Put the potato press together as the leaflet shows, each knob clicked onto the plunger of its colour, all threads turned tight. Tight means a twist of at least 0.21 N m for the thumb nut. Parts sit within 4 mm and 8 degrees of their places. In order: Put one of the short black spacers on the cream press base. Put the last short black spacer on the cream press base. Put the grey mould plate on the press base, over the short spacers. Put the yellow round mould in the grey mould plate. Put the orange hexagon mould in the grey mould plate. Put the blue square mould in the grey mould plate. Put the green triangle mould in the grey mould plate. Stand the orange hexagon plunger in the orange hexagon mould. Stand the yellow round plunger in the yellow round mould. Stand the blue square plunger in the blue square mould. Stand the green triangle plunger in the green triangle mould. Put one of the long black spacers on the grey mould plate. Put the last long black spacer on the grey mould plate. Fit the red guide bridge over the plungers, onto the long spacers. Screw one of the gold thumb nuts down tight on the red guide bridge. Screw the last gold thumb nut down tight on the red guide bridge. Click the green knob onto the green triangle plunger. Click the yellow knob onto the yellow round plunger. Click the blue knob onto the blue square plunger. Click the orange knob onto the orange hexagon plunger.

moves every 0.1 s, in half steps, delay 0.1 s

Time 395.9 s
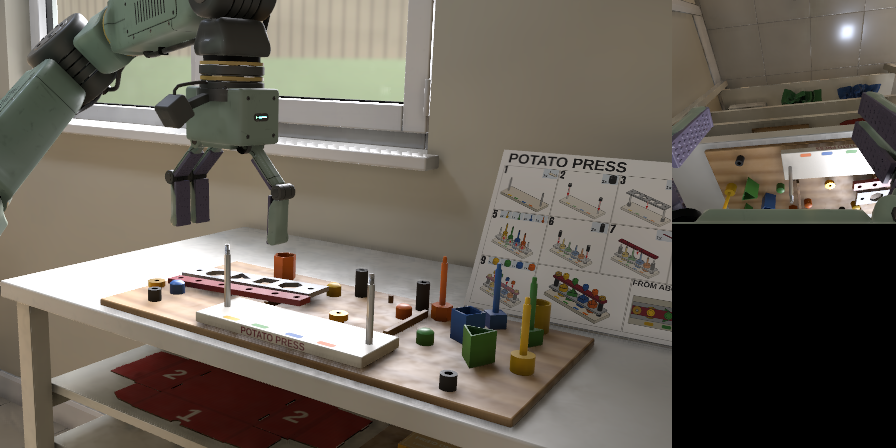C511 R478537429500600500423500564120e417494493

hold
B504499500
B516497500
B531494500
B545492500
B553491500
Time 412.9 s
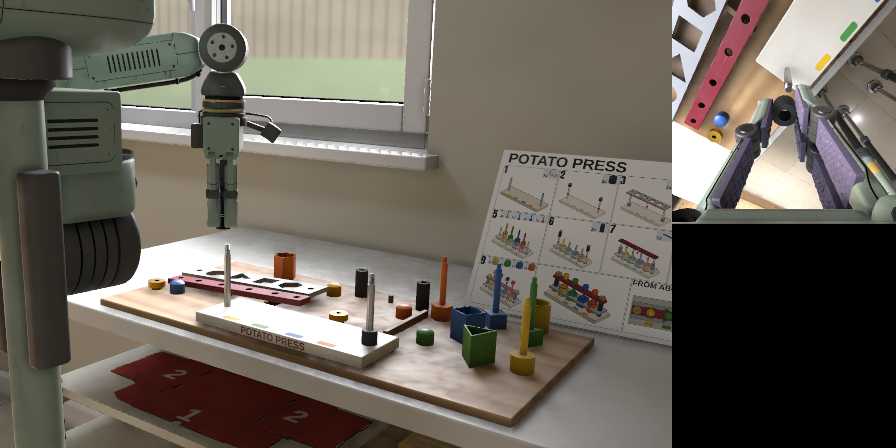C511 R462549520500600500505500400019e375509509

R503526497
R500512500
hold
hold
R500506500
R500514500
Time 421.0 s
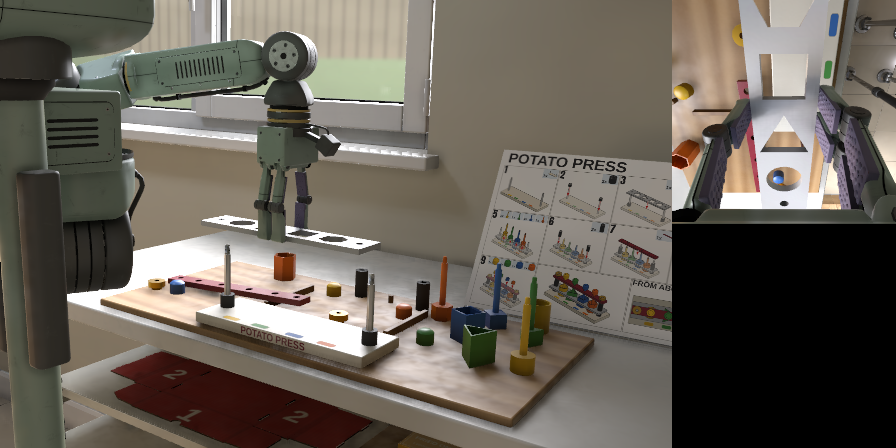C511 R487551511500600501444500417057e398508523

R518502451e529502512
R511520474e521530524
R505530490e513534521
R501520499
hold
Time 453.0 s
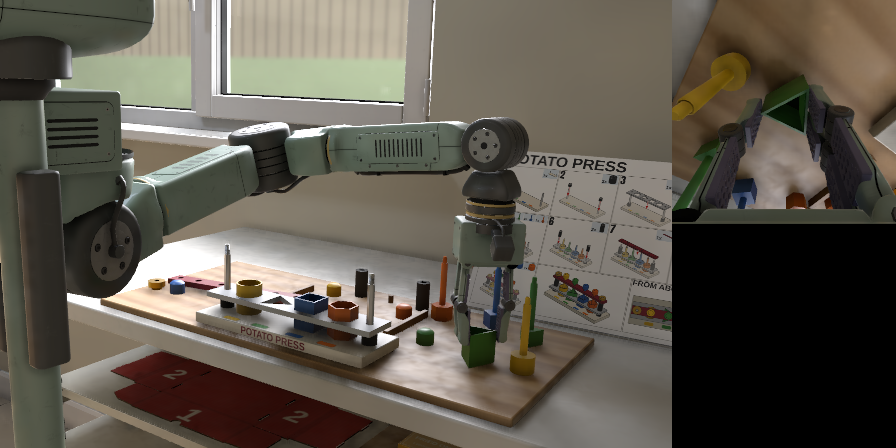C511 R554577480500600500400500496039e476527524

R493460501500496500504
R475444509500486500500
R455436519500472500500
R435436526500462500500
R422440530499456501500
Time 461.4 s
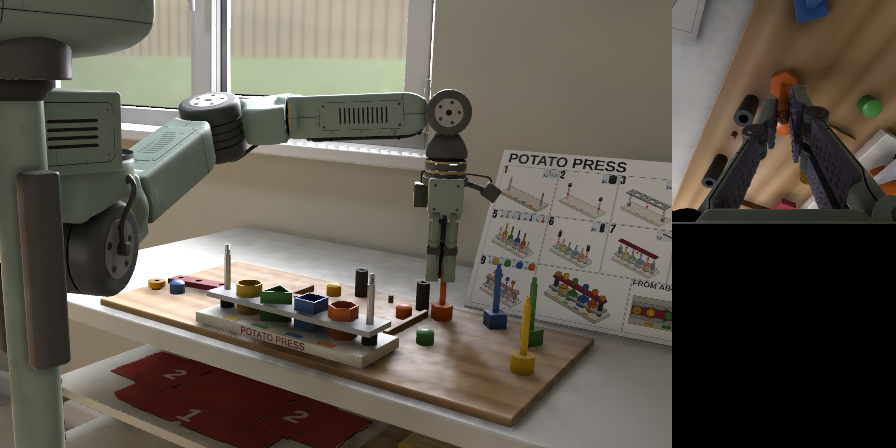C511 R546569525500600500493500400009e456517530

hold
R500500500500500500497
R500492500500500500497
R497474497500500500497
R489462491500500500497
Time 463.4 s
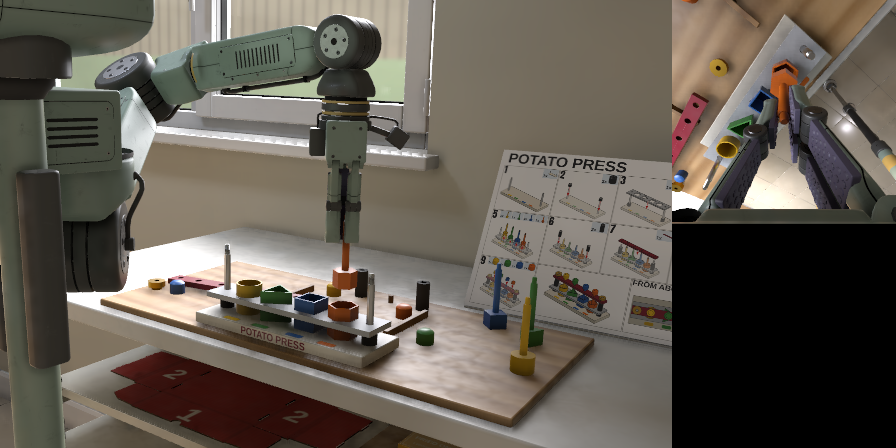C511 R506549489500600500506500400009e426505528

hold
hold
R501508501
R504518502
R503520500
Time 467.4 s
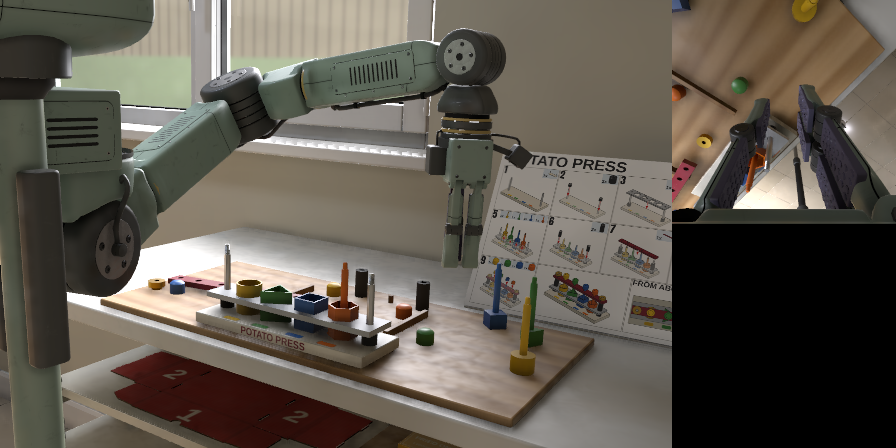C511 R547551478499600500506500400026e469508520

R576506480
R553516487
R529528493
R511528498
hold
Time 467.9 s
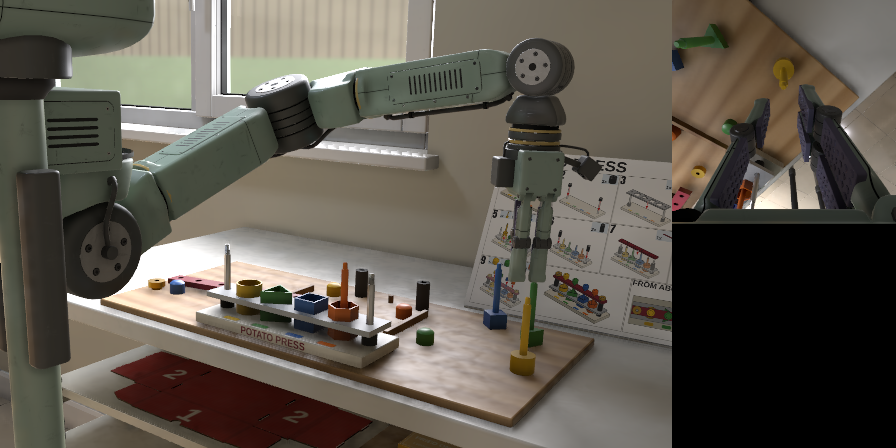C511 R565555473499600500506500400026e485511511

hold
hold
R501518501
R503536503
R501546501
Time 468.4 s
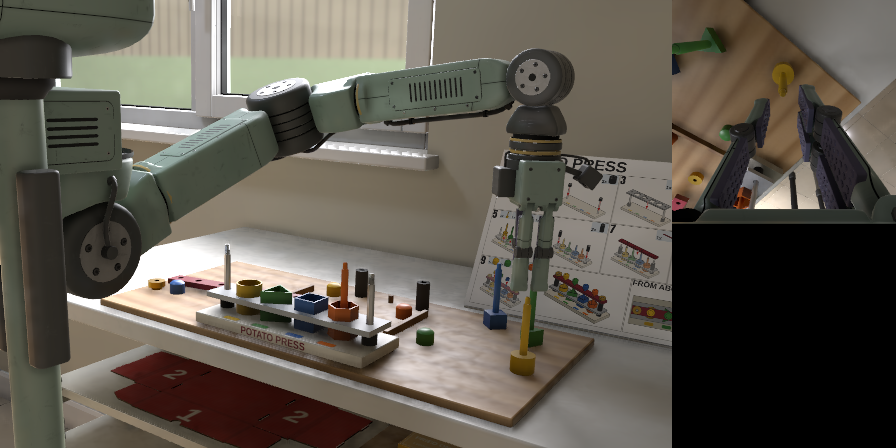C511 R565557473500600500506500400026e485512512

R500548500
R500542500
R500532500
R500516500
hold
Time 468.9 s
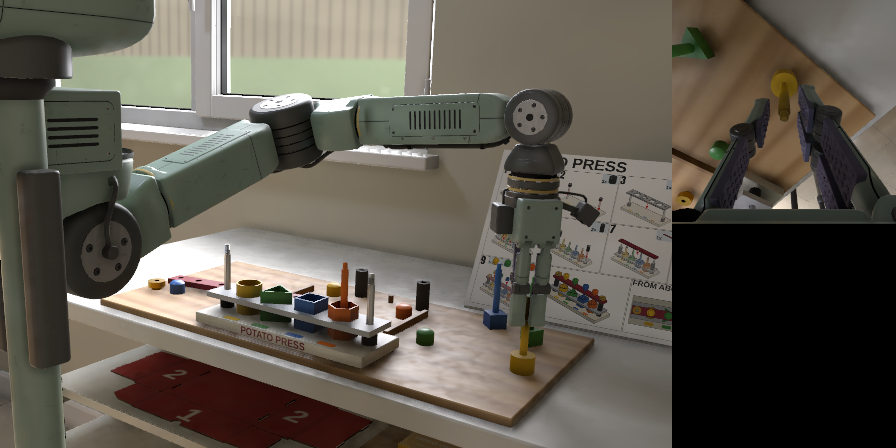C511 R566568473500600500506500400026e485517514

hold
R500500500500500500481
hold
hold
hold
hold
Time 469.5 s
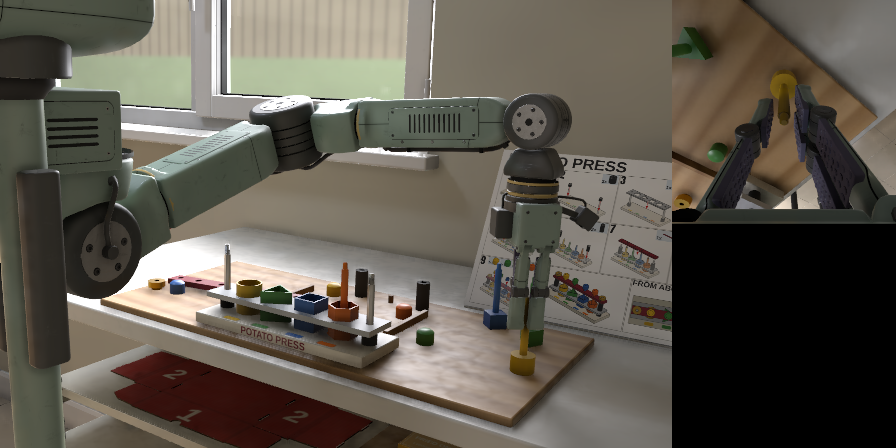C511 R566569473500600500506500400016e485517514

hold
hold
R500498500500500500496
R500496500
R497478503
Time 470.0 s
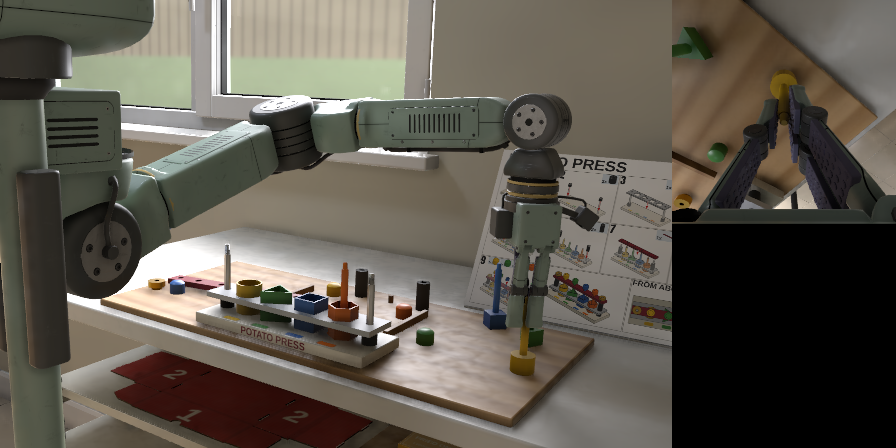C511 R566569473500600500506500400009e485517514

R488460505
R465450515
R441452524
R422452532
R412450536
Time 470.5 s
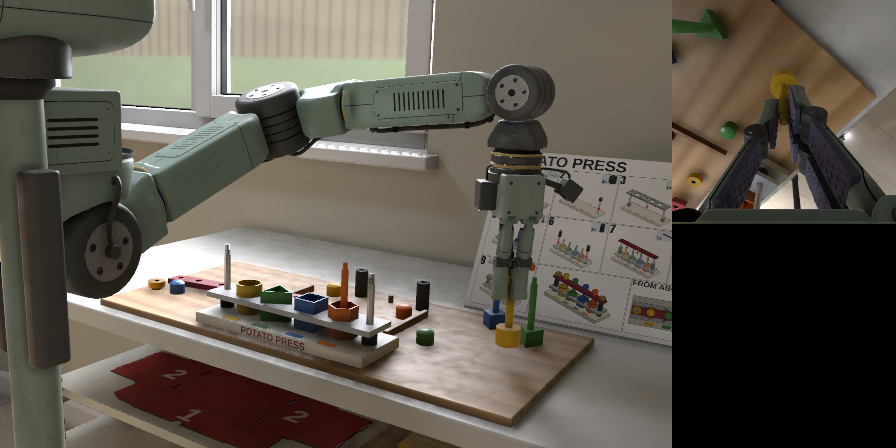C511 R559560476501600500506500400008e478512517

R409450539
R407450540e415486531
R410452537e418492525
R407452537
R407452537
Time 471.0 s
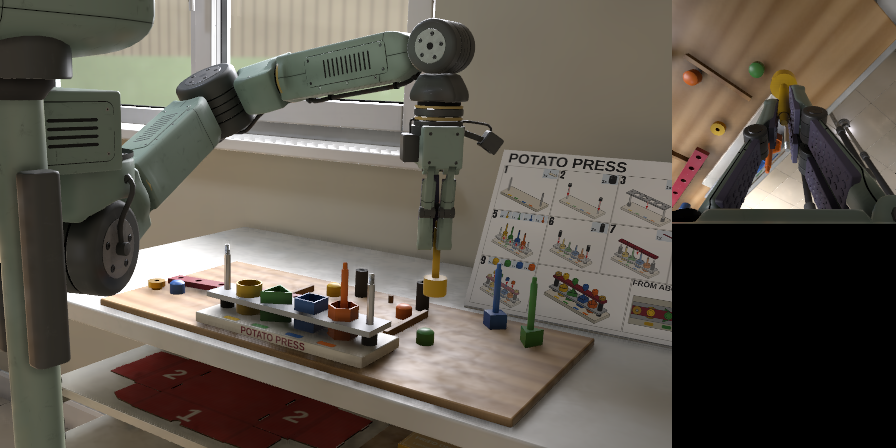C511 R534546487501600500506500400008e455507525

R409452539
R416460535
R422474532
R417496536
R409514539
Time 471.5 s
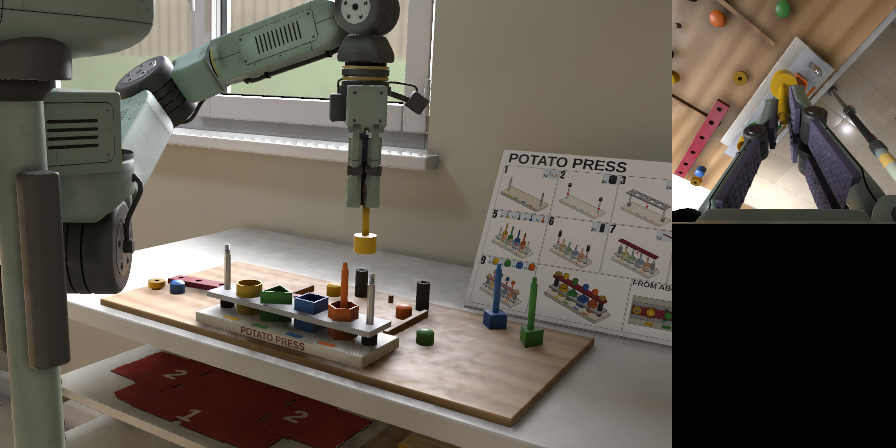C511 R511535496501600500506500400008e432506529

R401522543e388520495
R401524543e381514483
R403524541e379508469
R404526540e381504456
R416526535e396502453
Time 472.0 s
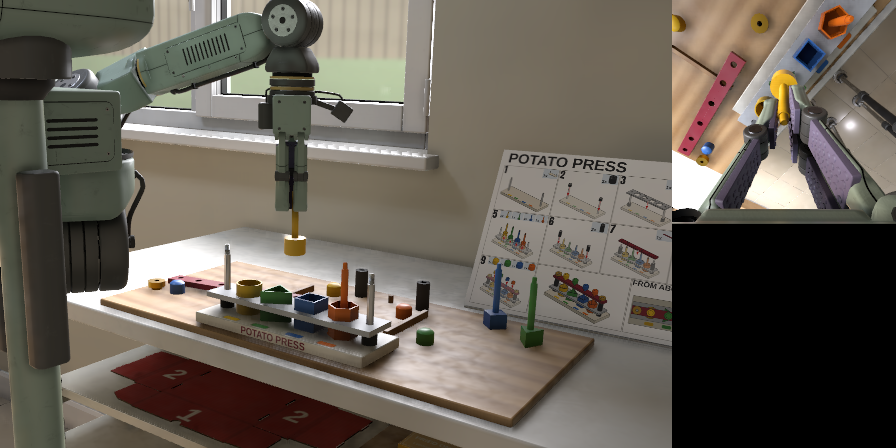C511 R482541508501600500506500400008e396512523

R436526525e429516469
R465534515e458522486
R485538508e474510489
R497526503e486498491
hold
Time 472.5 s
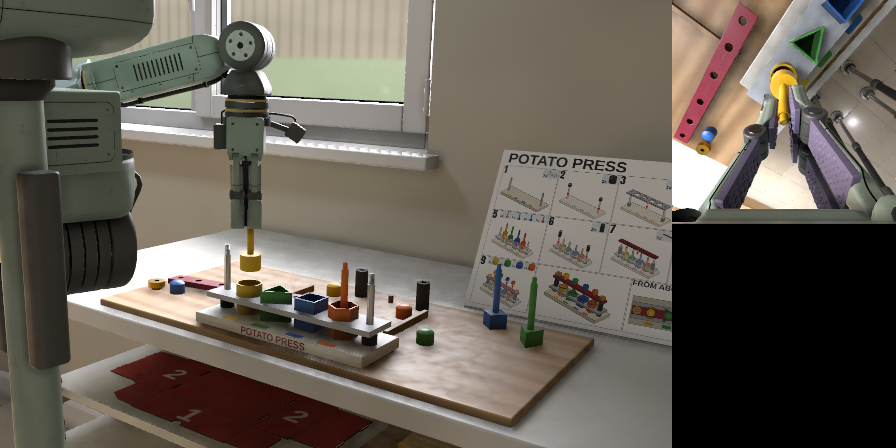C511 R471549513500600500506500400008e384515518

hold
R500498500
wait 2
R500508500
R500518500
R500520500
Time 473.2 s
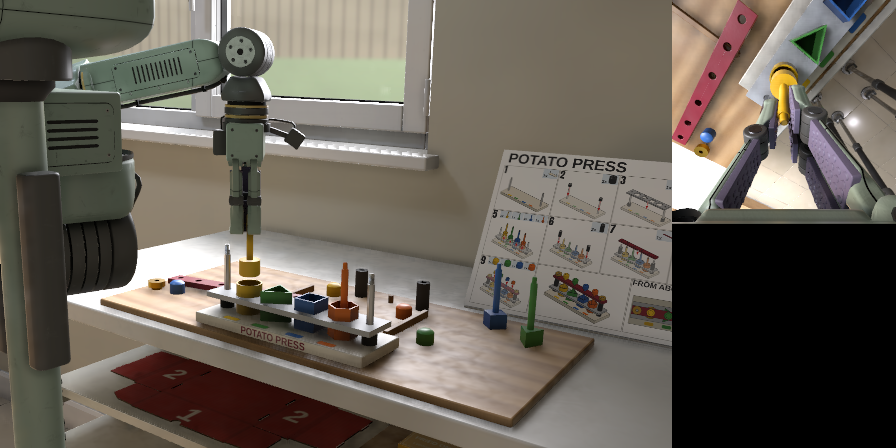C511 R470551513500600500506500400008e384514518

R500518500
R500524500
R500532500
R500536500
R500536500
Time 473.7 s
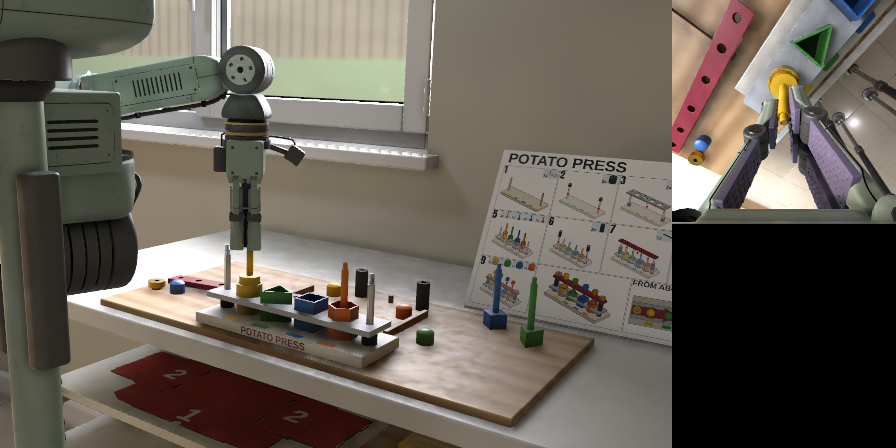C511 R471557513500600500506500400008e383518519

R499528501
R500518500
R500508500
hold
hold
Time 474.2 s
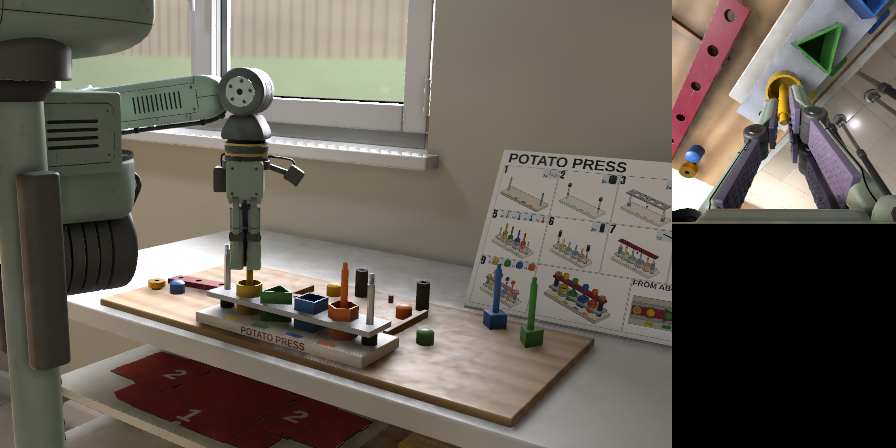C511 R471564513500600500506500400008e382521519

R500500500499500501511
hold
hold
hold
hold
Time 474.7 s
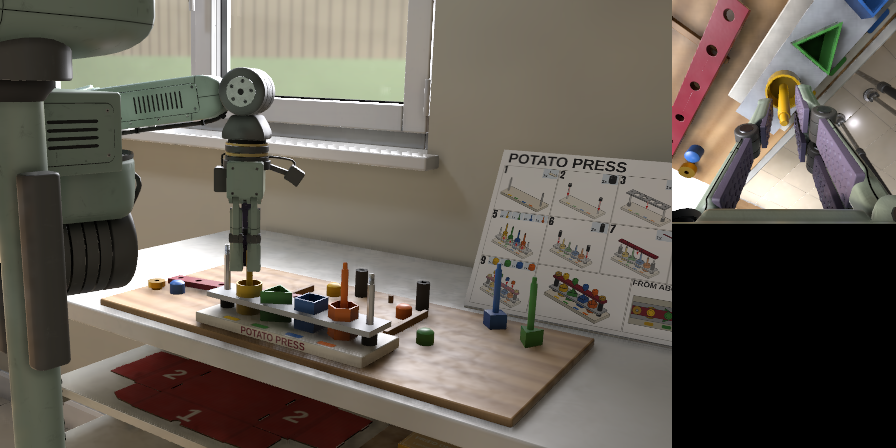C511 R470564513500600499506499400020e382521519

hold
R500490500
R500470500501500499500
R503452500
R507442499
R523450501500500500506
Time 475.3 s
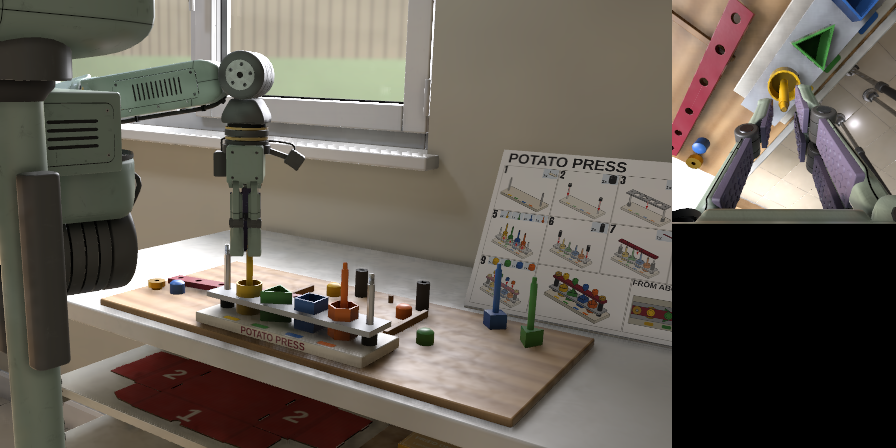C511 R471556513500600500506500400020e383518519

R545472503
R571488504
R592496504
R602500503
R606502505
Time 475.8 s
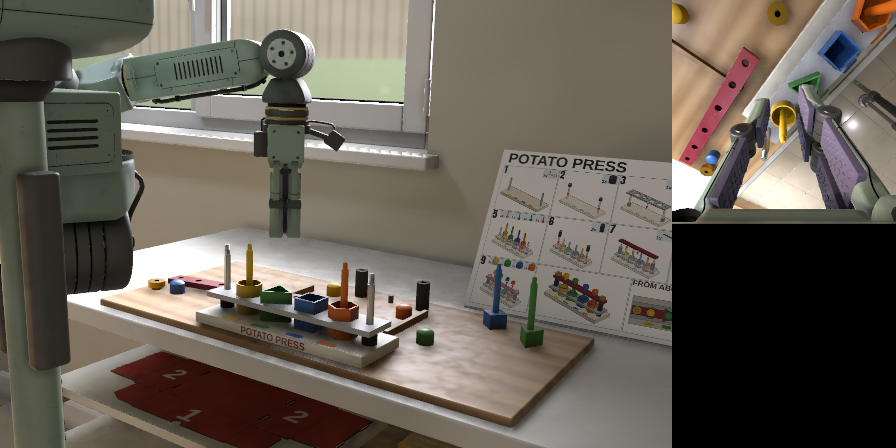C511 R488551514500600500506500400026e398510523

R604502506
R604502506
R604500506e604508517
R604500506e608526519
R606502505e606520507
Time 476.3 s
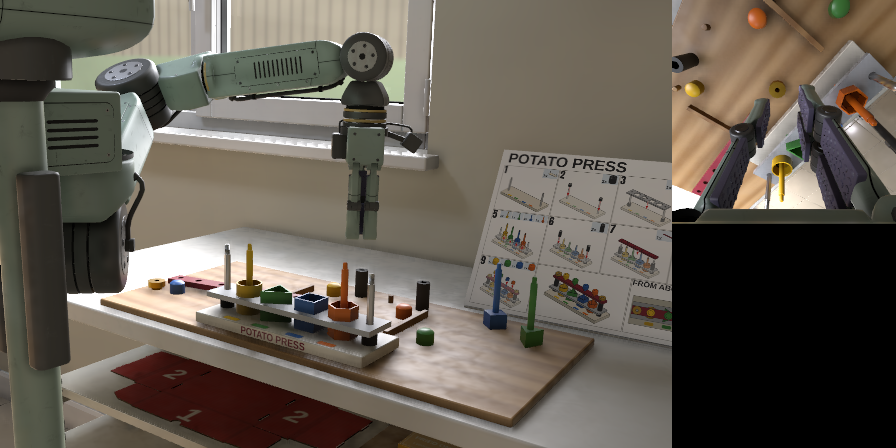C511 R519550516500600500506500400026e432508530

R606504505
R603502504
R604502506
R604502506
R604502506
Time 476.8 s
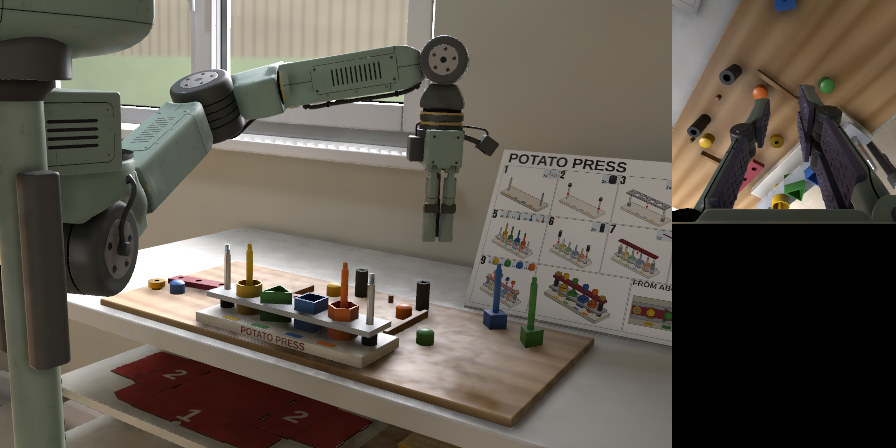C511 R544551517499600499506499400026e454509527

R596504505
R579506504
R555516505
R530530503
R510530502
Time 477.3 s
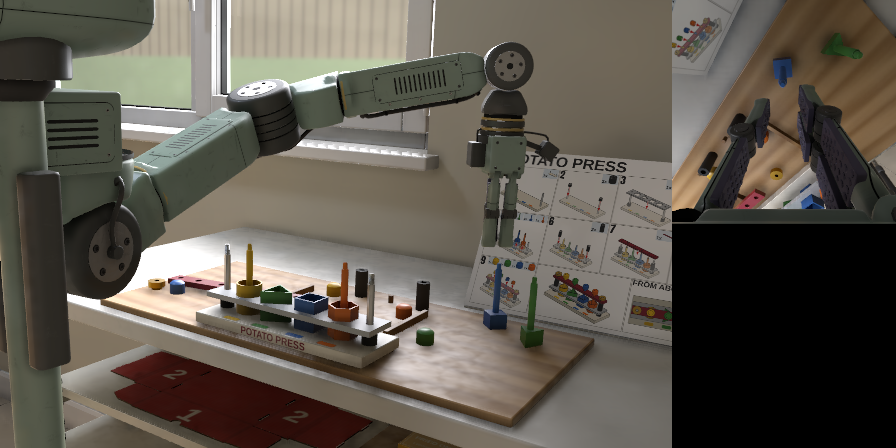C511 R565553517500600500506500400026e476512518

hold
hold
R500500500
hold
R501510501
R501526501
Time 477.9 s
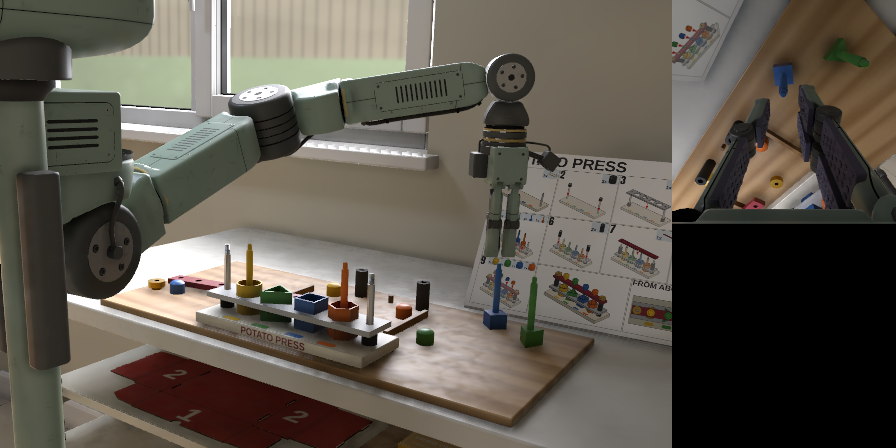C511 R565556518500600500506500400026e477514518

R501540501
R501548499
R500546500
R500538500
R499524501
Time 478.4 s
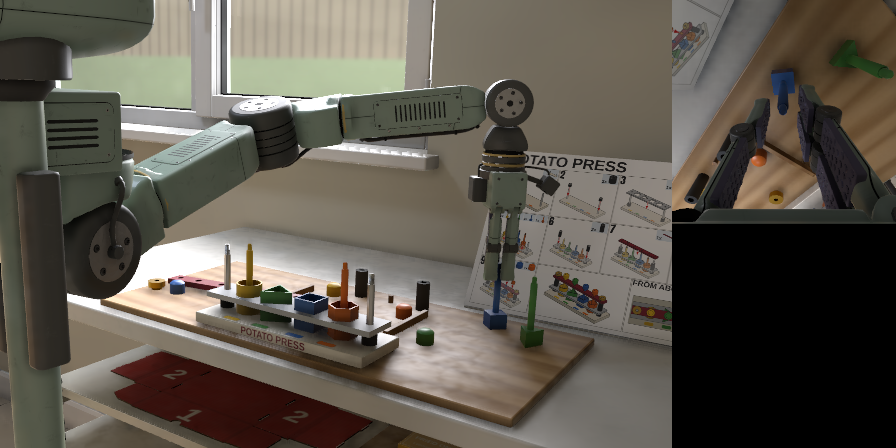C511 R566566518500600500506500400026e476518521

hold
R500500500
R501500499500500500481
hold
R500500500
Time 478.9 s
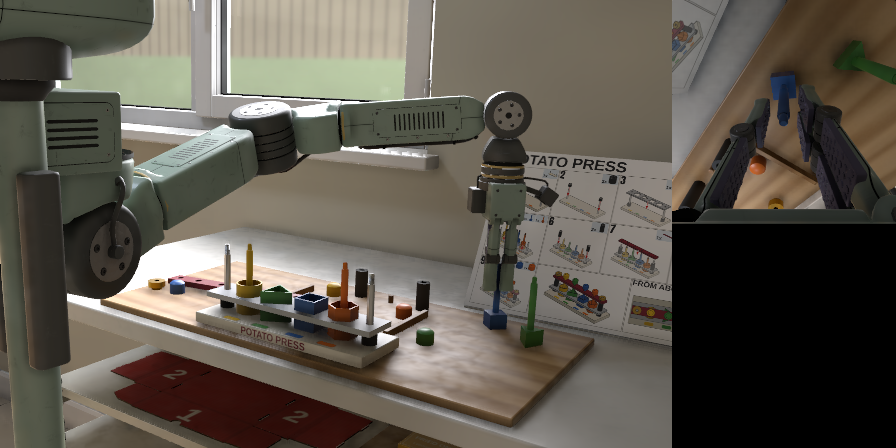C511 R566569518500600500506500400022e476520521

hold
hold
hold
hold
R500500500500500500497
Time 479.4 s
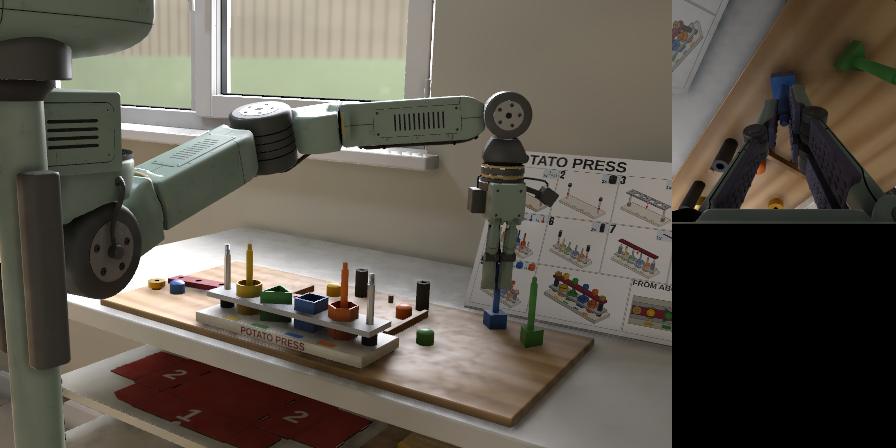C511 R566569518500600500506500400009e476520521

R500496500500500500497
R496480498500502500497
R489462497500504500497
R464460489500510500497
R437468484500518500497
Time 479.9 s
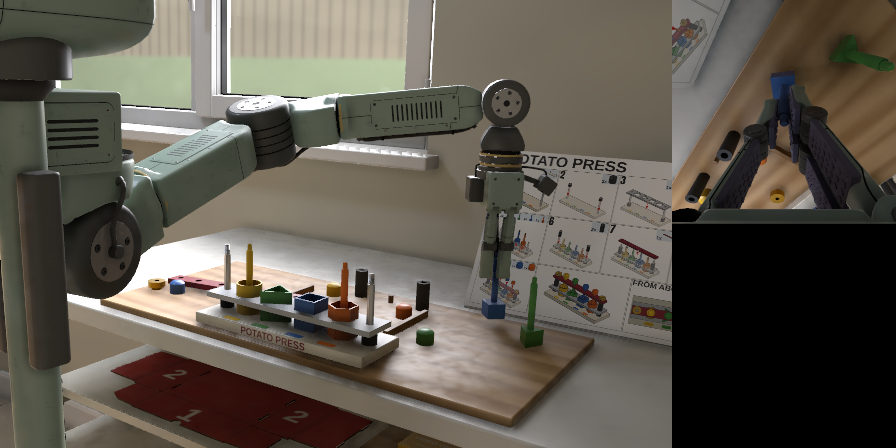C511 R564564517500600500504500400009e475518521

R415470477499526501497
R404470473499532501497
R395472470499534501497
R395472470499532501497
R395472470500532503497
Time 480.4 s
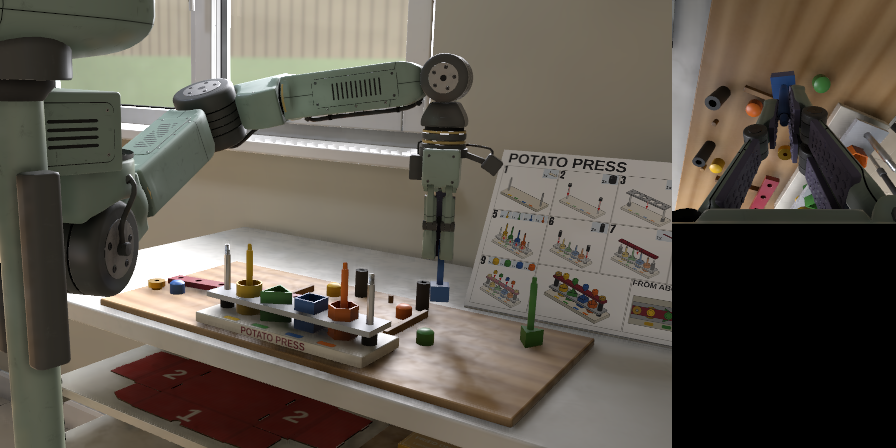C511 R537555510501600500475500403009e450512529

R395472470500534503497
R397472469499534501500
R395472470499532501497
R397472472499532501497
R404474473497532503497
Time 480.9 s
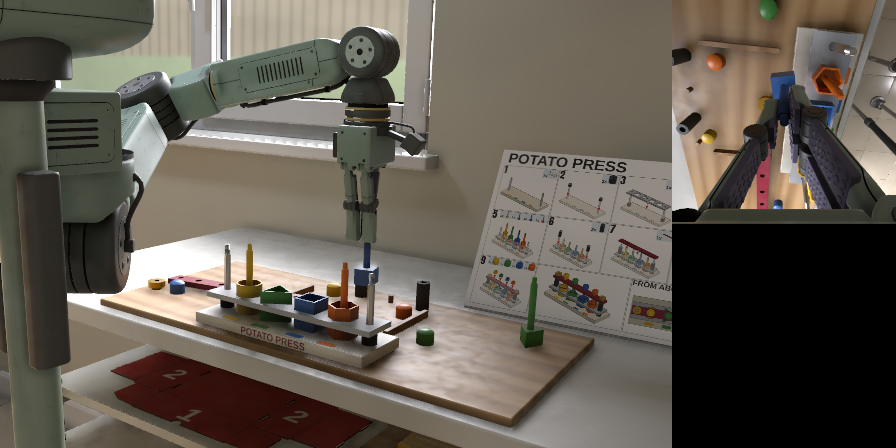C511 R512548502501600501450501414009e431511531

R422484479498526504497
R440496484500518503500e453504496
R465516488499510501500e459492491
R486532494499506501500e476496494
R496526498
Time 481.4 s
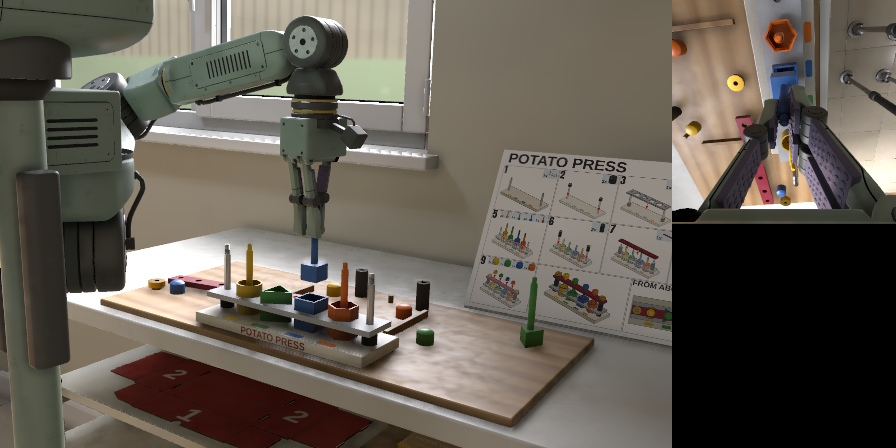C511 R495549498500600500435500424009e415512530

hold
hold
hold
R500508500500498500500
R500516500
R500518500
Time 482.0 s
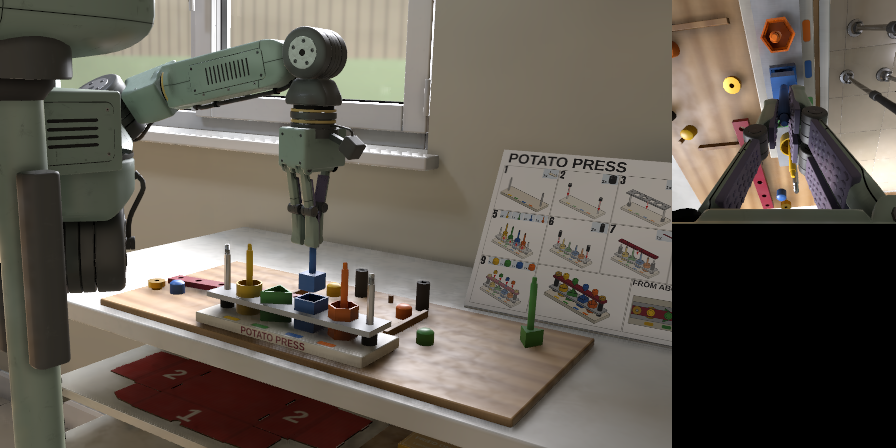C511 R495551498500600500435500424009e414513530

R501518501
R501524501
R500532500
R500536500
R500534500
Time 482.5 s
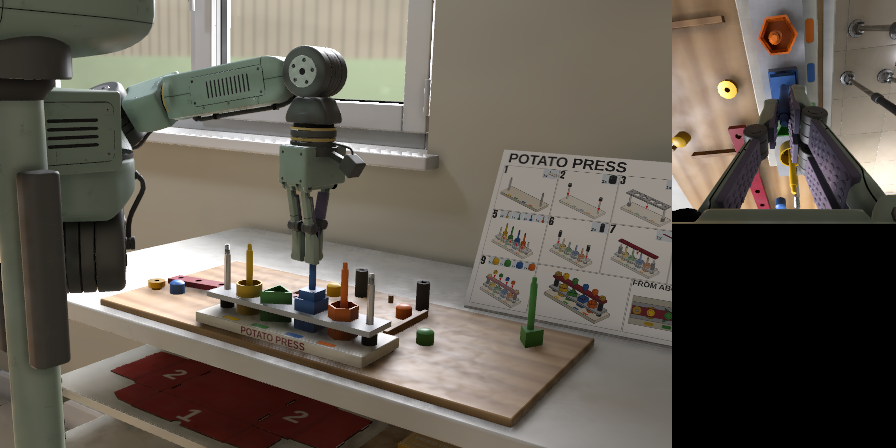C511 R495557498500600500435500424009e414516531

R500526500
R500518500
hold
R500502500
hold
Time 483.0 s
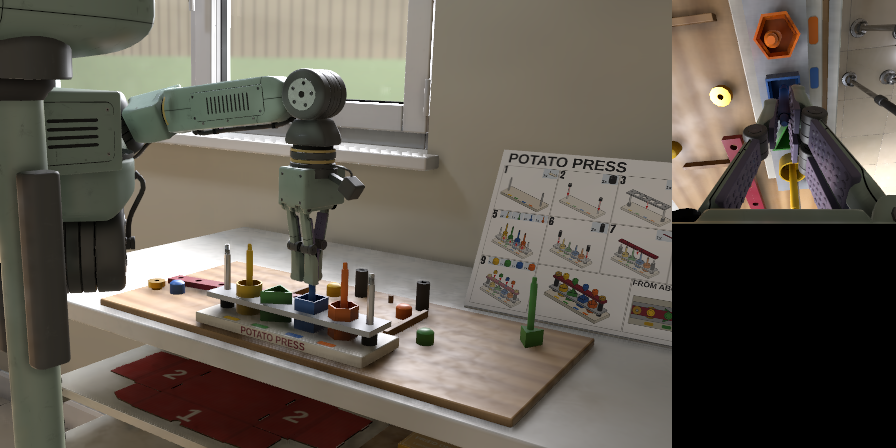C511 R495564498500600500435500424009e413519532

hold
R500500500500500500511
hold
hold
hold
hold
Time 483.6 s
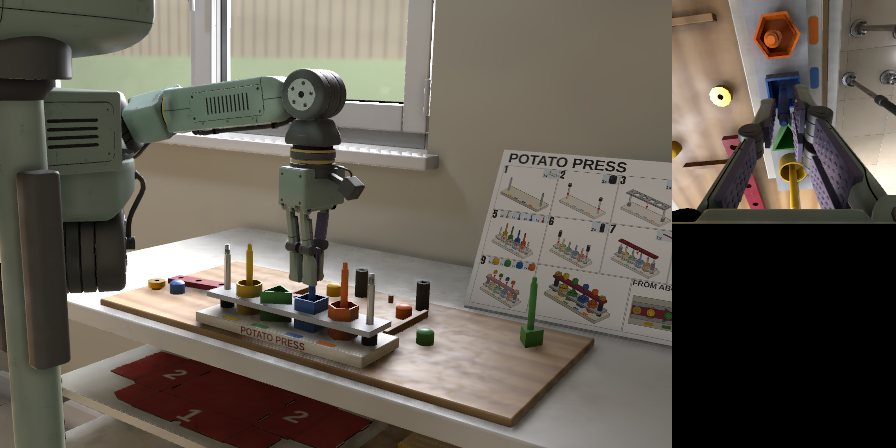C511 R495564498500600500435500424019e413519532

hold
R500488500
R500468500
R507452499
R518444500
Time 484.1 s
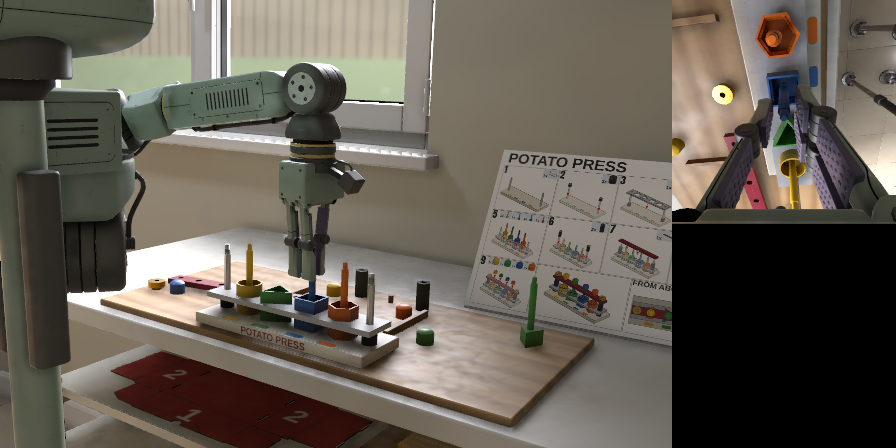C511 R495559498500600500435500424020e414516531

R542452502500498500506
R571470504500496500500
R593490502500496500500
R602498503500496500500
R605500503501496499500
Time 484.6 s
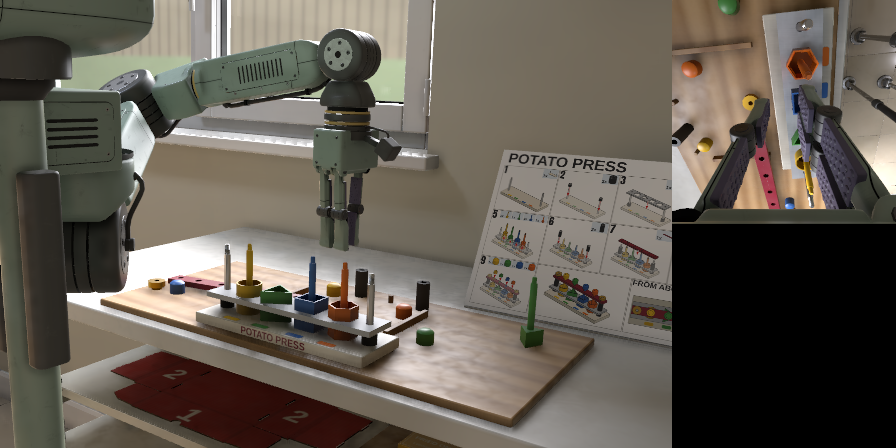C511 R510551498500600500437499422026e428510531

R605502503501496499500
R610502503501496499500
R607502503501496499500
R605502503500496497500
R607502503500496497500
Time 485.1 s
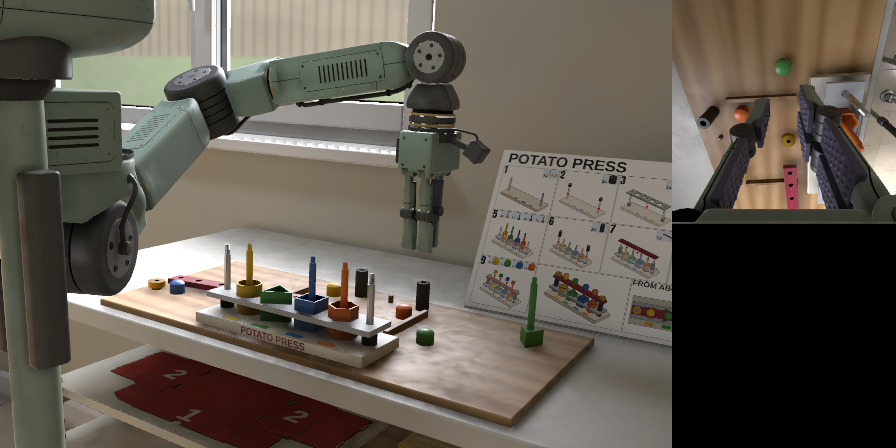C511 R538550499499600500440499420026e455508526

R606504505501496499500
R605504503501496499500
R598504504
R581508503503496497500
R556516503
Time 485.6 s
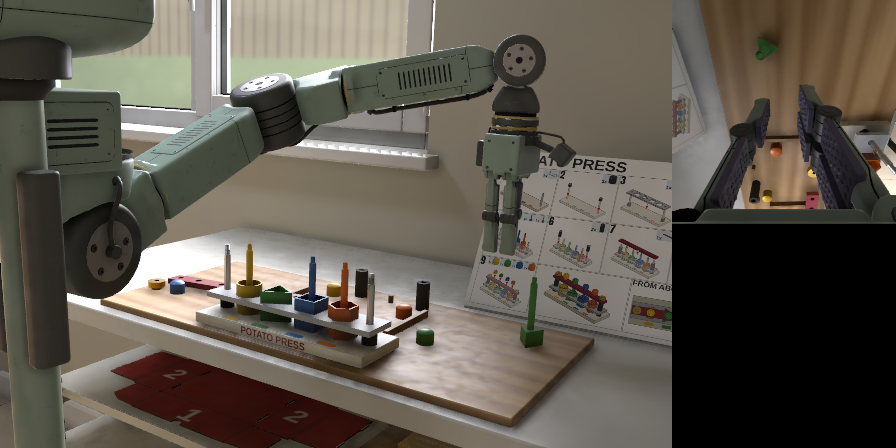C511 R569551500499600499443499418026e484511512

R531528502
R511530503
R504518502
hold
hold
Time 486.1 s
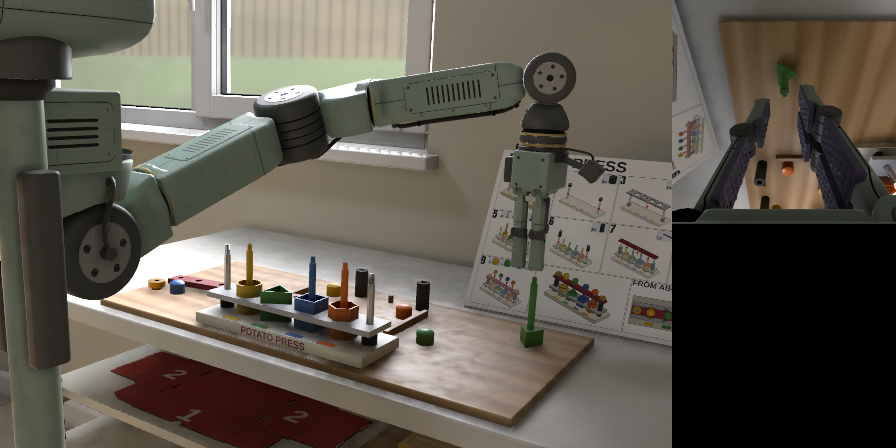C511 R575556500500600500444500417026e487514510

hold
R499516499499500499500
R499534499
R500546500
R500548500
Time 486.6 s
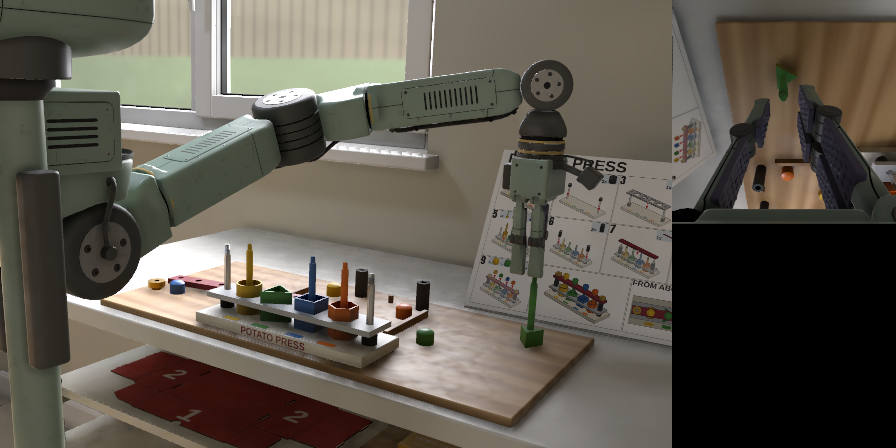C511 R574560500500600500444500417026e486515512

R499542499
R499530499
R500516500
hold
hold
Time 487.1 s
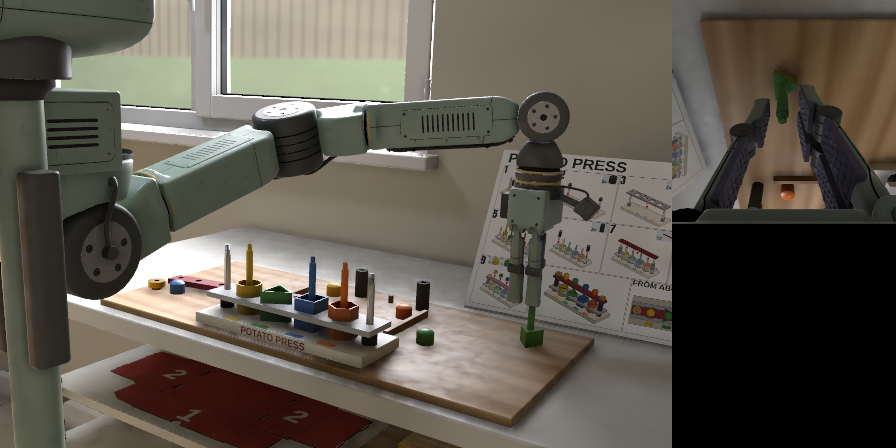C511 R574569500500600500444500417026e486519514

R500500500500500500481
hold
hold
hold
hold
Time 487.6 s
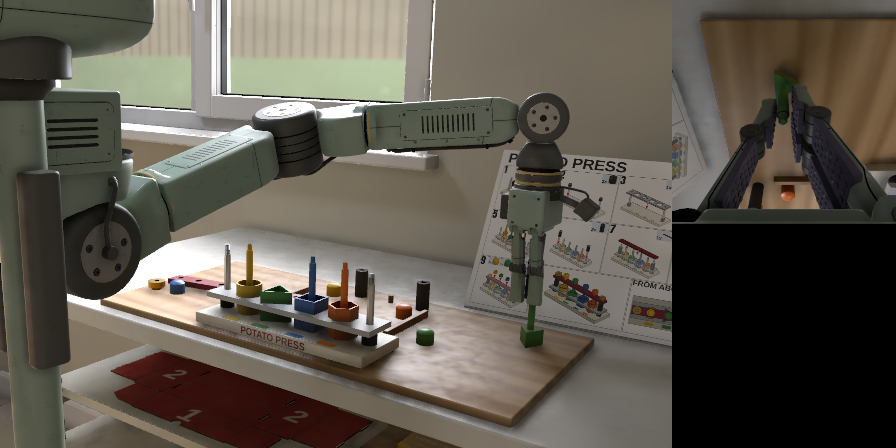C511 R574569500500600500444500417010e486519514

hold
hold
R500500500500500500497
R500496500500500500497
R496478501500500500497
R487460501500502500497
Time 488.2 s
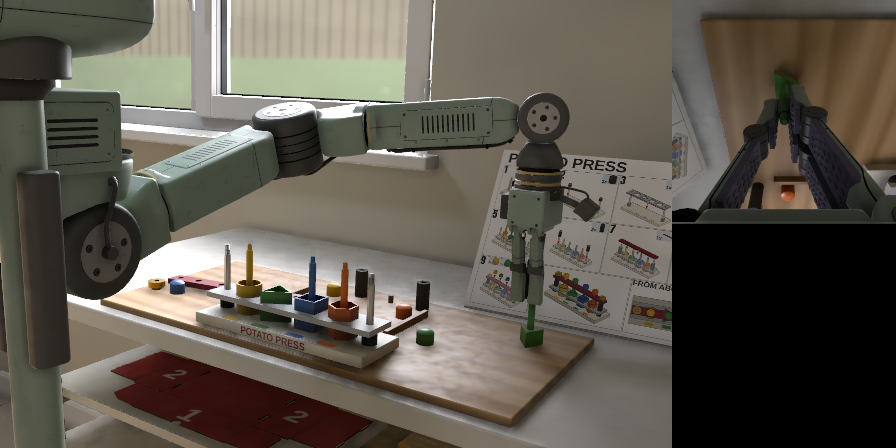C511 R574569500500600500444500417008e486519514

R462454502500508500497
R435458505500512500497
R413460508500514500500
R403462509499516501500
R396460507499518501500
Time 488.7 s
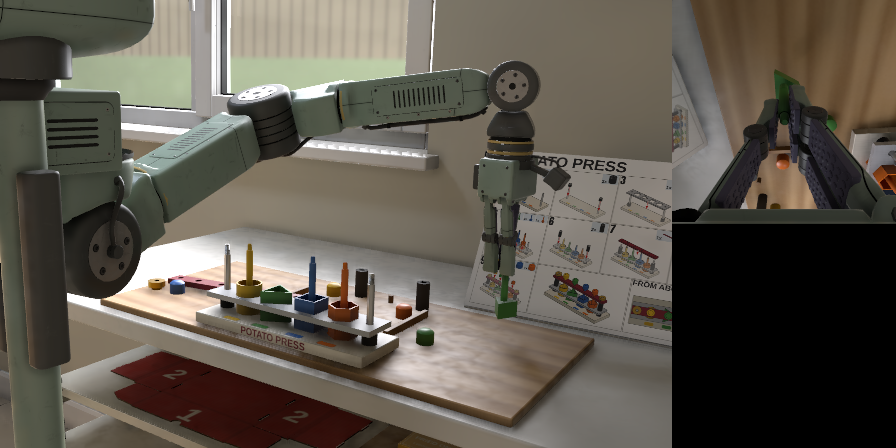C511 R559557501501600500437501423008e469512522

R392460508499520501500
R395460508499520501500
R398460508500518503500
R395460508500518503500
R396460507499518501500
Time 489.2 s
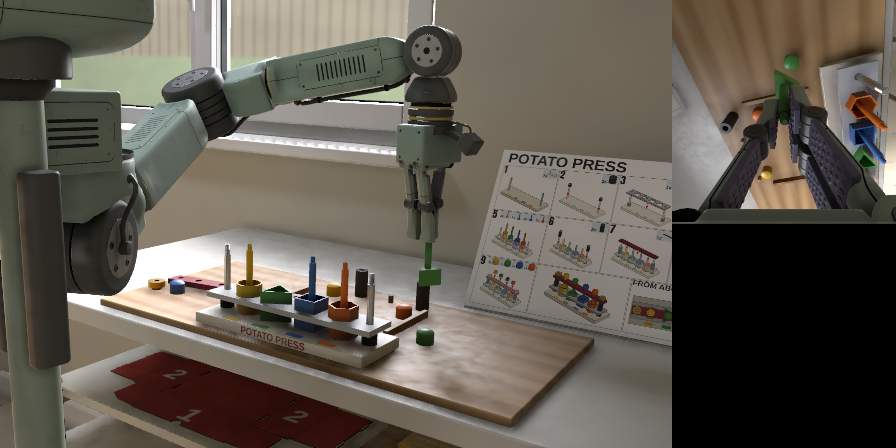C511 R534547503501600500425501434008e449508528

R395460508497518503500
R395460508498518504500
R396464507500520503500
R396472507499520501500
R408496508499516501500e410508489
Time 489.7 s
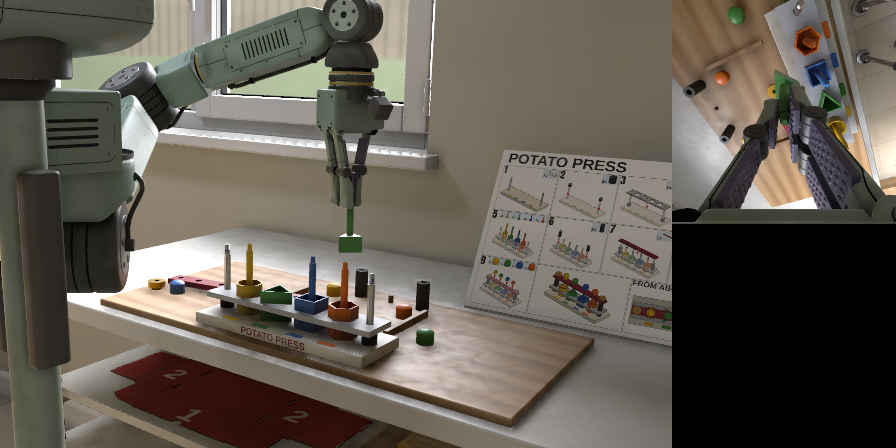C511 R505537505501600500415501448008e424508530

R419522508500514503500e410506484
R429544505500512503500e412506479
R445556504499510501500e426516483
R466556504e454524493
R486548502e480524502
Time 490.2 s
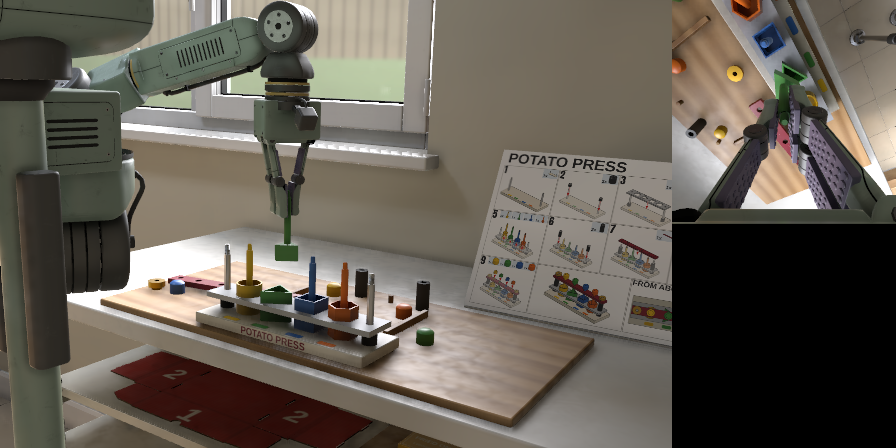C511 R485543506501600500409500459008e401512526

R497528500
hold
hold
hold
R501510501500502500500
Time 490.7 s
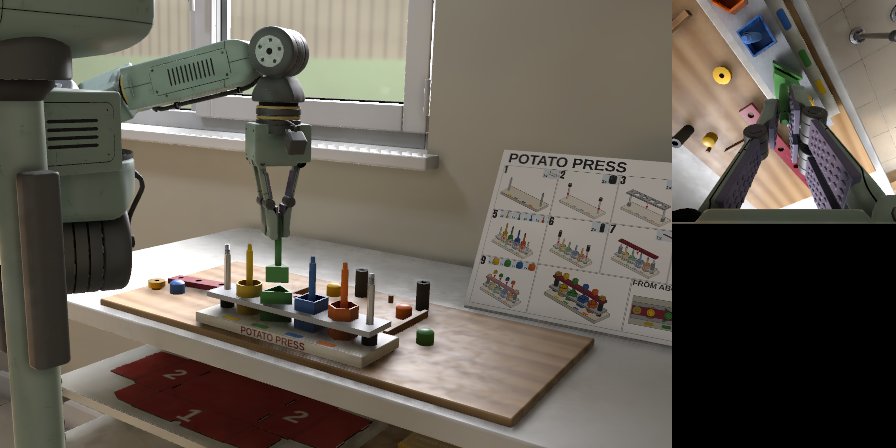C511 R483550507500600500409500459008e398515526

R501518501500504503500
R501520501
R501518499
R500524500
R500530500
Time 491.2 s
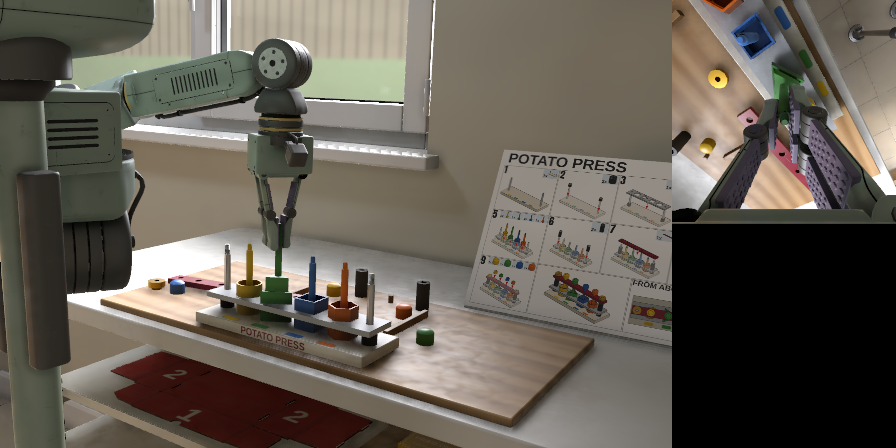C511 R483556507499600499408499461008e399518527

R500534500
R500536500
R500528500
R500520500
hold
